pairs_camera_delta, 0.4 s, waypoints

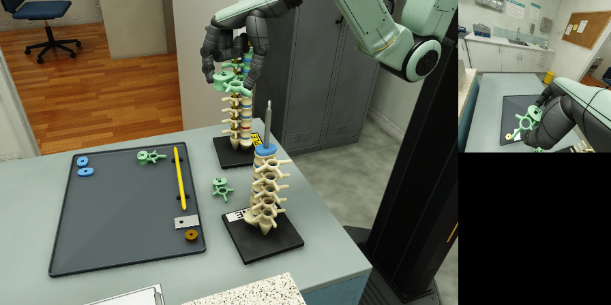R 0 -138 673, -16 94 31, -94 -25 25, 34, tips 19 20 149, 20 90 150, 8 54 76, -14 51 68. Base. Camera 686, 0 -80 -60

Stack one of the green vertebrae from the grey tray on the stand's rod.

position x=+67 y=-12 z=+6 rotation rx=+0.1 ry=+12.9 rz=+9.2 grip=-15 thumb thumb_x=+1 thumb_y=+17 thumb_z=-3 index index_x=+2 index_y=-16 index_z=-3 middle middle_x=+0 middle_y=-1 middle_z=+1 ring ring_x=+0 ring_y=+0 ring_z=+0 | base forward=+0 left=+0 turn_left=+0.0
